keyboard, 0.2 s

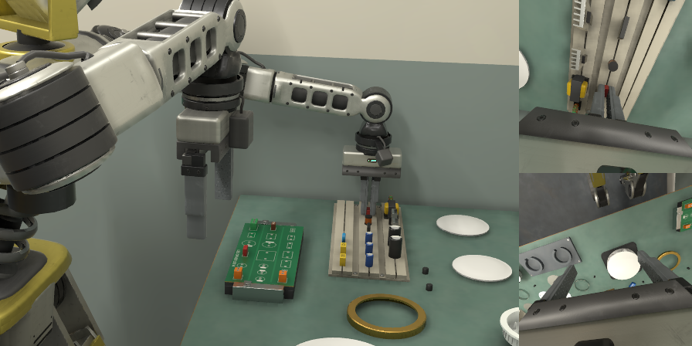R -49 341 850, 0 100 0, 20 0 98, 110. L 226 584 1465, 0 100 0, -99 0 11, 6. Base. Camera 1411, 1 33 94, 100 -2 0

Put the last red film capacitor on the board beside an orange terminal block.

L> x6
